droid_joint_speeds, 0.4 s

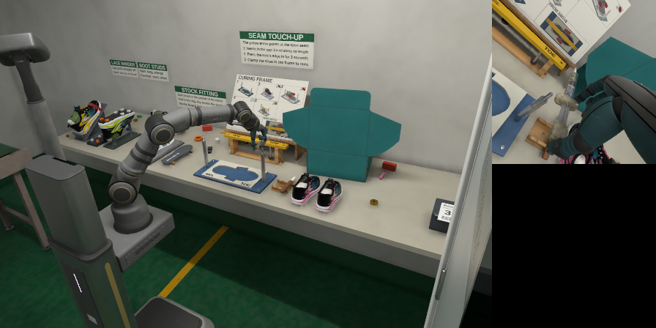R joints 51 32 21 67 8 48 -32, 548 -292 236, 3 -1 -100, 99 -14 3, 40, tips 13 2 104, 13 74 105, 5 36 60. Torso joints 502. Base. Camera -655 -1023 922, 73 49 -48, 52 -85 -7

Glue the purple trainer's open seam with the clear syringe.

[-0.39, -0.40, -0.02, 0.53, -0.17, -0.19, 0.49, 0.54, 0.000, 0.000, 0.000, 0.000, 0.000, 0.000, 0.000, 0.000, 0.000, 0.000, 0.000, 0.000, 0.000]
